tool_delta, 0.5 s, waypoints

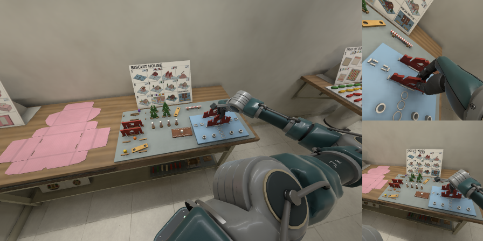R 228 514 490, 7 100 4, -8 -3 100, 3, tips 15 35 125, 25 52 126, 6 55 125, -10 42 58, -22 41 53. Base. Head -43 49. Camera 629, 0 75 66, 100 0 0

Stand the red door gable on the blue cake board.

R498500509501508500497t502509498i498494498m500497498r500499501l501500501 B500500500 E500500
